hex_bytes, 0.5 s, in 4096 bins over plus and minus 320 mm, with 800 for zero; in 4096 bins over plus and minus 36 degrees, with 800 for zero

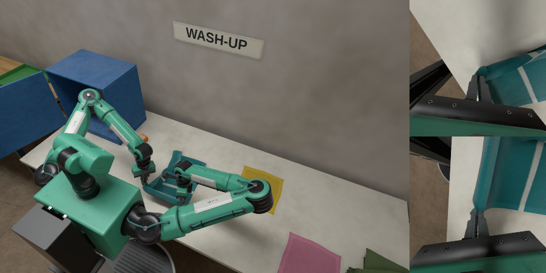R -88 1112 642, -9 98 -17, 7 18 98, 3. L -293 1114 747, -9 98 -17, 87 16 46, 5. Base. Camera 1236, 2 71 70, 100 -2 0

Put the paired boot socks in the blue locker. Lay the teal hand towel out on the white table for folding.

82F78799393284F99CFF97B779399C91F768533F10800800800
